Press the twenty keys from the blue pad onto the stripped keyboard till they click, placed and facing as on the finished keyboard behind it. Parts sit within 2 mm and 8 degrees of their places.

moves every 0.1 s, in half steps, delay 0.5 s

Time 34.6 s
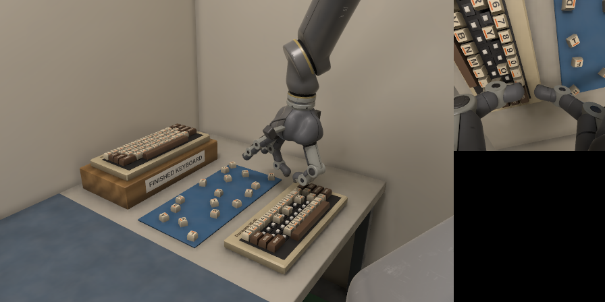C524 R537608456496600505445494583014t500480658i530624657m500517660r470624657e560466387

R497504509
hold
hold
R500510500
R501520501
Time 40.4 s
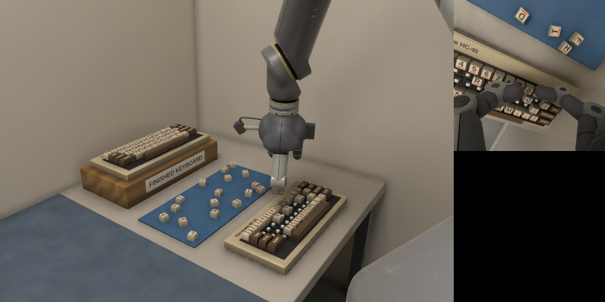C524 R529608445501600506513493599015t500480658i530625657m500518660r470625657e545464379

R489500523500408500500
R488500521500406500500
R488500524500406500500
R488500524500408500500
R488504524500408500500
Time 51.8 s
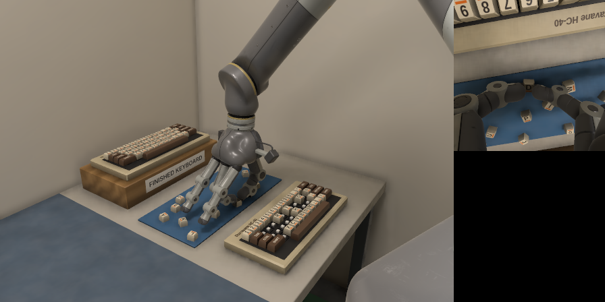C524 R506618447496600496425494434008t500482658i530619661m500514660r470620661e558481399

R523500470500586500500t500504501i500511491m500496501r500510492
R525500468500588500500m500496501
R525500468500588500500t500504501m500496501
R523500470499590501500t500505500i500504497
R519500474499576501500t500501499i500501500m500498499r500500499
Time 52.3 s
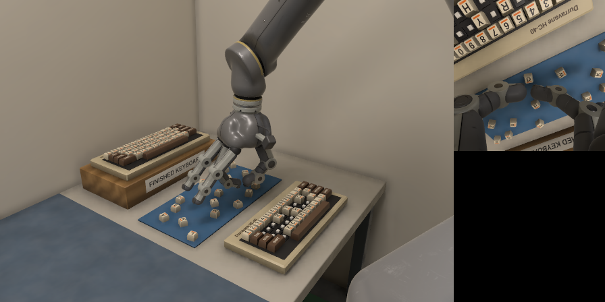C524 R509608443494600498406494466004t500484657i530613666m500511659r470615665e559471392

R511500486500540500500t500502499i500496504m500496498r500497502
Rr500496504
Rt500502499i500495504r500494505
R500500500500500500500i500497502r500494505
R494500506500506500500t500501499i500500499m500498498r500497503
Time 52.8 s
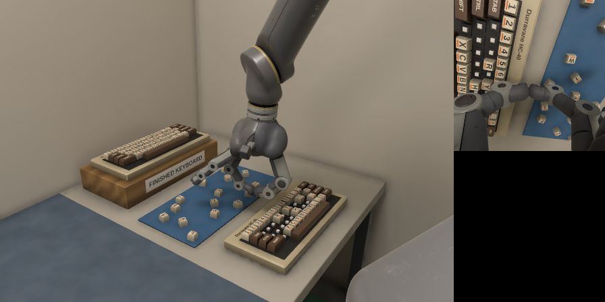C524 R515608435494600503413493548000t500488659i530625657m500508661r470625657e554463381

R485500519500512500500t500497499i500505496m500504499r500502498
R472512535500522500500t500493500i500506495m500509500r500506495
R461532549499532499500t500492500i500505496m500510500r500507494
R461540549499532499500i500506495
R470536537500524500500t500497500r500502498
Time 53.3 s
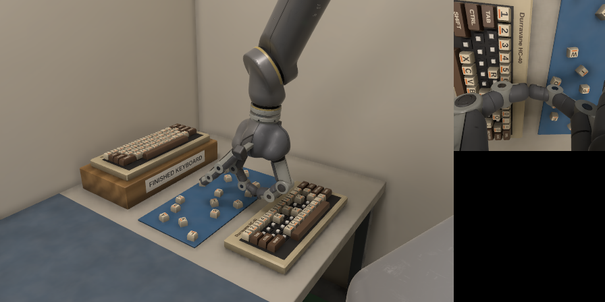C524 R516608434494600504419493558000t500488658i530616665m500508661r470617663e553461379

R485522522503514500500
R495508509i500502498
hold
R501498499500500500500i500502498
Ri500503497
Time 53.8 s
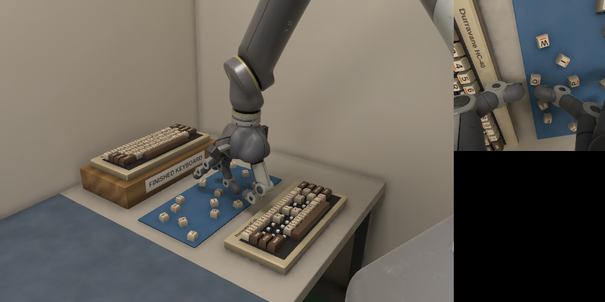C524 R507615444496600504435495576014t500480658i530622659m500517660r470625657e544470385

R500500500
R500508500
R503516500500502500500
R503518500
R500512500
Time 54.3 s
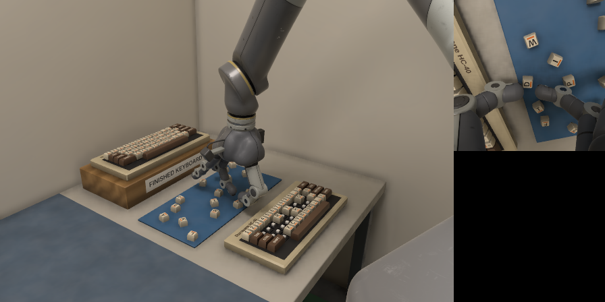C524 R506616446497600505438494579015t500480658i530622659m500518660r470624657e541473387

R500506500
hold
hold
Rt500501500i500502498m500499500
Rt500505500m500495500
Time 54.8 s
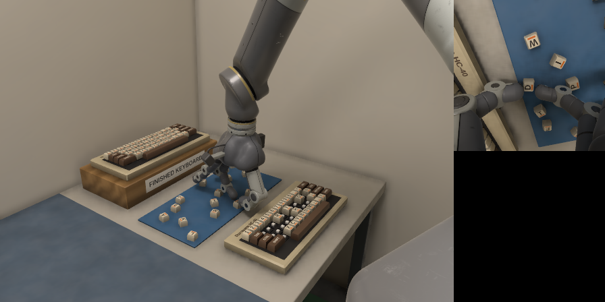C524 R506620446497600505439494579015t500480658i530622659m500518660r470624657e540474388

hold
Rt500505500m500495500
Rt500501500m500498500
Rt500500499i500502498m500497498r500498502
Ri500499500r500494505
R500490500t500501499i500499501m500496498r500493506
R500472500t500502499i500499501r500493506
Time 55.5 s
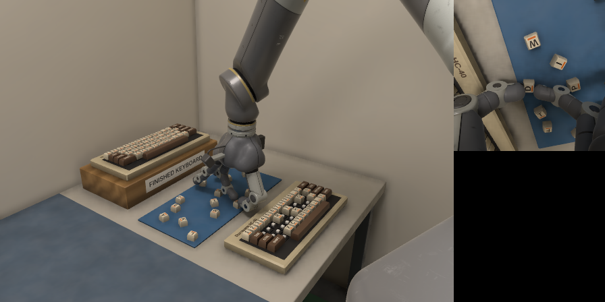C524 R506620446497600505439494579009t500483658i530622660m500515660r470624657e540475389

R503454497500508500500m500497499r500494504
R505444491500522500500
R511454486500542500500
R515476478500560500500
R521494473500574500500i500499500r500499501
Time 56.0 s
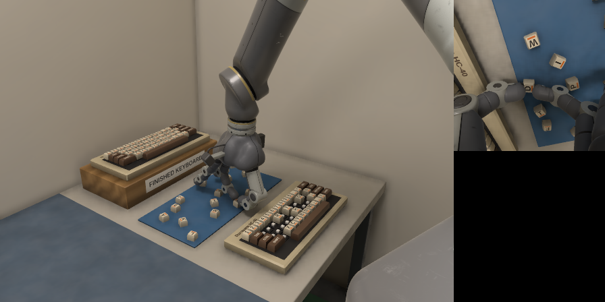C524 R506618446497600505439494579009t500482658i530618663m500514660r470619662e540474388

R522500471500584500500
R522500468500588500500
R521500470500588500500i500496503
R523500470500588500500
R523500470499586499500
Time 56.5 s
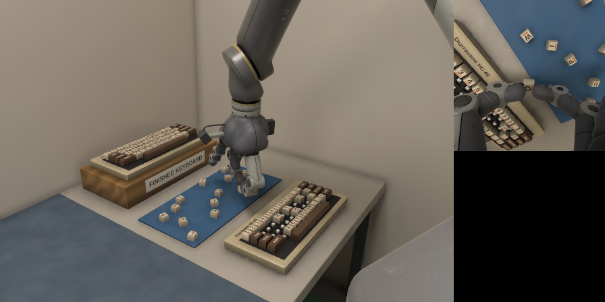C524 R509608442498600506473493596009t500482658i530619662m500514660r470614665e540466379

R523500470499588499500
R523502470501588499500
R522502471501586499500
R522500471499586499500
R525500471499588499500
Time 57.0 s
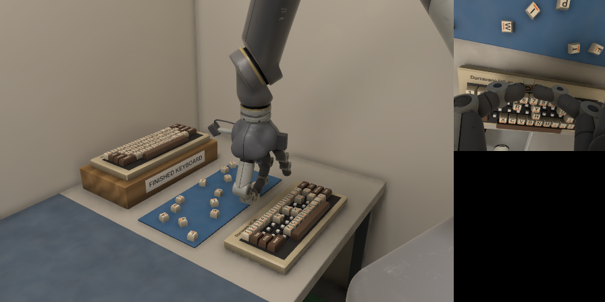C524 R516608434503600506554494584009t500482658i530614665m500514660r470613666e533463370

R525500471499588499500
R522500471500584500500
R521500473500578500500
R518504478499562499500
R511512486499544499500
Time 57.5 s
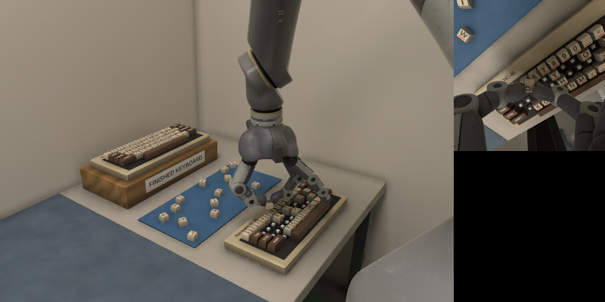C524 R522608426506600501599493514009t500482658i530613666m500514660r470613666e525463363

R507512493500524497500
hold
R501500499500500500500
hold
hold
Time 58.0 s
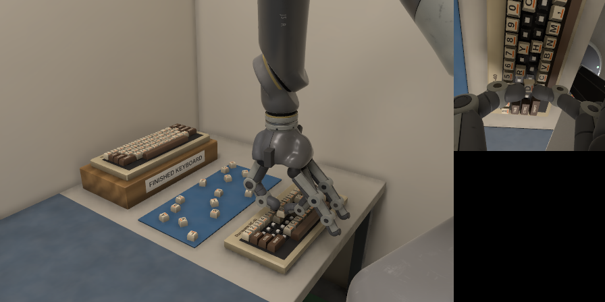C524 R528609418505600496582493443009t500482658i530613666m500514660r470613666e519465358

R497508500
R497518497
R499522499
R500516500
R500508500
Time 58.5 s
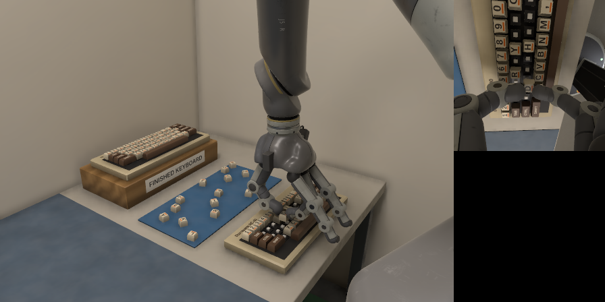C524 R529610418506600496580493440009t500482658i530613666m500514660r470613666e518465358

hold
hold
hold
Rt500501499m500499499
Rt500499500m500501500
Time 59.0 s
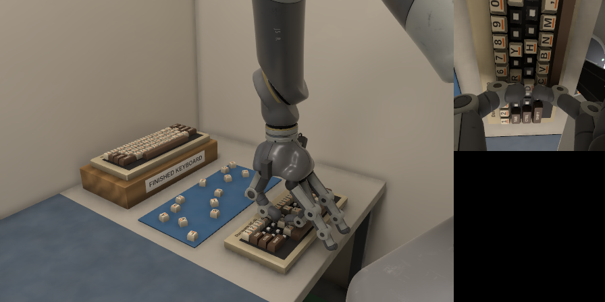C524 R528614418506600496580492440009t500482658i530613666m500514660r470613666e517467360

R501496499t500498500m500502500
R501492499501500501500
R501492499t500499500i500506496r500506496
R500496500501500501500i500508493r500509494
Rt500501500i500508493r500509493
R500500500i500505496r500505495
Ri500507494m500499500r500503497
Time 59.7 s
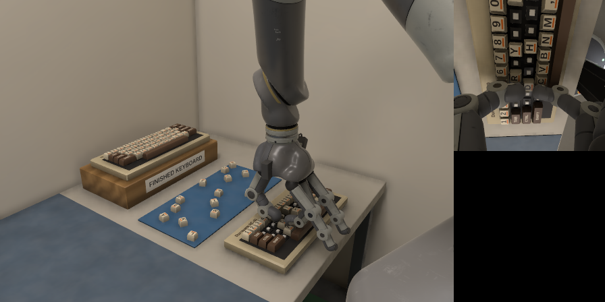C524 R528614418506600496580493440010t500482658i530613666m500515660r470613666e517467360

Rt500505500m500495500r500504496
hold
Rt500505500m500494500
Rt500504500m500494500
Rt500504500
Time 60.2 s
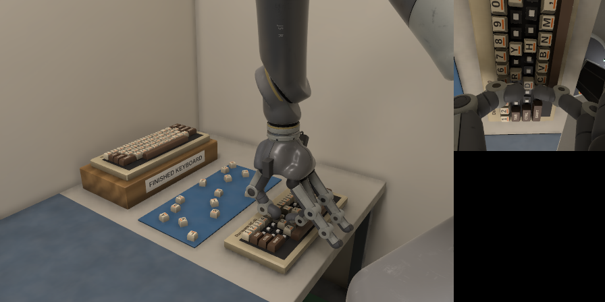C524 R528613418505600497580494440012t500481658i530618663m500516660r470620661e518466359

Rt500504500
R500506500t500500499i500499501m500498499r500504496
R500516500t500500499m500497498r500504497
R500526500t500500499i500498502r500503497
R500534500
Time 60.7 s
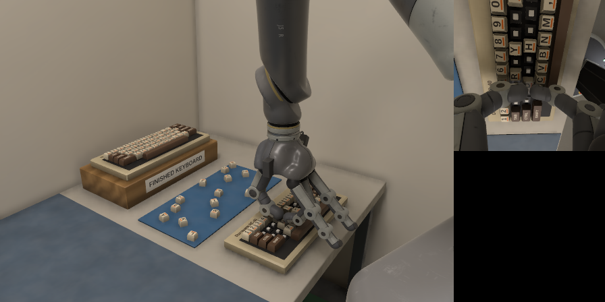C524 R528613417505600497580494440000t500487658i530625657m500510661r470620661e518466359

R501534499r500501499
R503532500i500499501r500499501
hold
hold
R501496499t500500503m500496503r500499501
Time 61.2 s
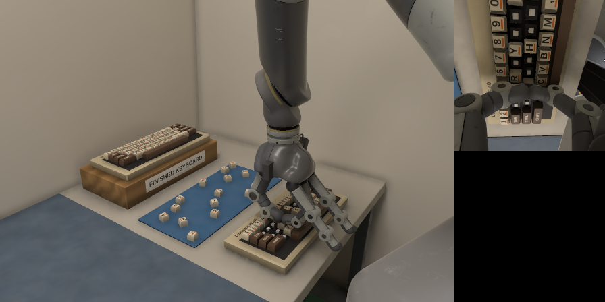C524 R528615417505600497580494440000t500488656i530624658m500508659r470621660e517467360

R499466501t500498504m500499503r500500499
R480460509t500495502i500501499m500506501r500503498
R455470518t500493501i500502498m500510500r500504496
R426488531
R405496542i500503497
R396500545e461540509
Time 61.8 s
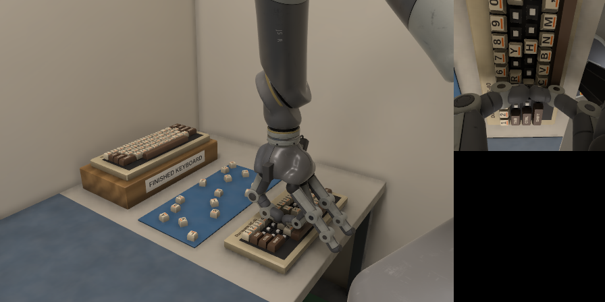C524 R528614417505600497580494440000t500488656i530623659m500508659r470621660e518467360

R395500543
R398500543
R396504545t500499500
R396520545
R402538544500502503500
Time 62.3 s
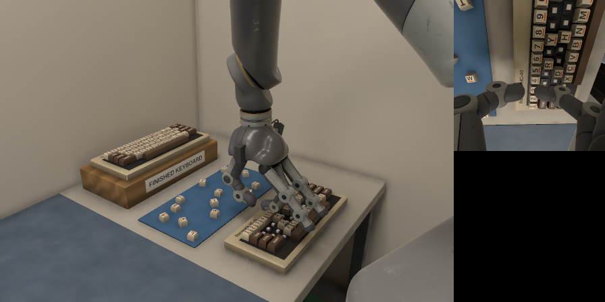C524 R513608424505600497580494440013t500481658i530622659m500517660r470624657e512469356

R422540536
R444532524
R472516512
hold
hold
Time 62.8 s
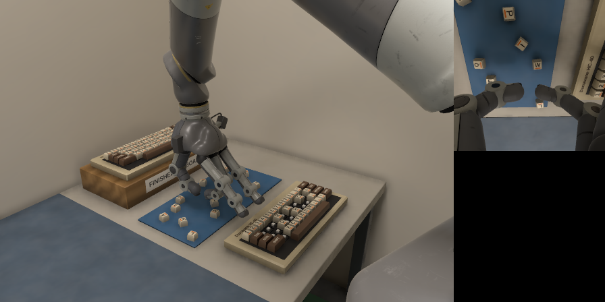C524 R484610436506600496580493440015t500480658i530622659m500518660r470624657e501484361

hold
hold
hold
R500510503
R500520503
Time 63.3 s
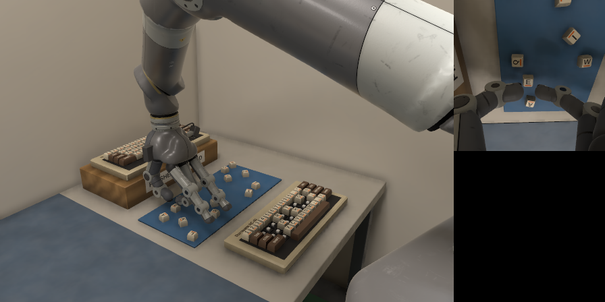C524 R471617442505600496579493439015t500480658i530622659m500518660r470624657e496496365

R499520501500502500500
R500510500
R500504500
hold
hold
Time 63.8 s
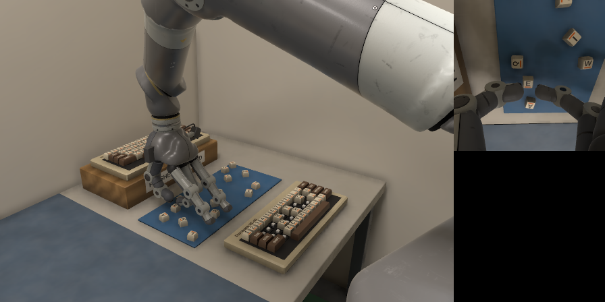C524 R471618442505600496579494440015t500480658i530622659m500518660r470624657e496496366

hold
Rt500505500i500503497m500496500
Rm500495500
Rt500505500m500495500
Rt500501500i500503497m500498500
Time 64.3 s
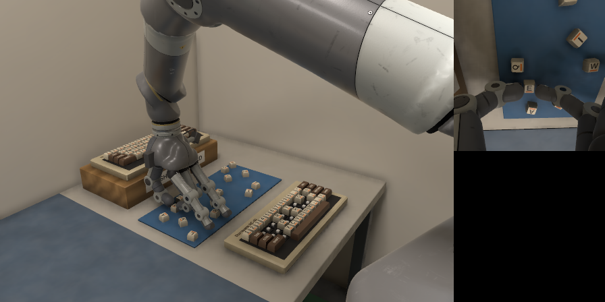C524 R471620442504600496579494439015t500480658i530622659m500518660r470624657e496498366

Rt500501498i500502498m500497498r500498502
Ri500499500r500496503
R500498500i500499501r500495504
R500482500t500501499i500499500r500495504
R504462498500496500500
R522448491500482500500i500500499r500497503
